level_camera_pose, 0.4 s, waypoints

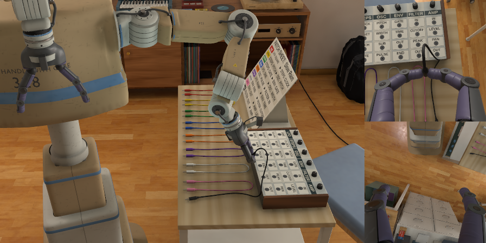R -309 493 806, 0 100 0, 96 0 28, 126, tips 0 -74 146, 0 74 147. L 216 841 1013, 48 88 -2, -1 -1 -100, 5, tips 0 11 130, 0 -11 130. Base. Camera 1732, -1 57 82, 100 2 0
R423623452500600500596500528126t500500500i500500500 L554710503548588498499499400005t500500500i500500500 B500500500

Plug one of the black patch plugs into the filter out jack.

L566716509571570498498500400000t500482486i500527478
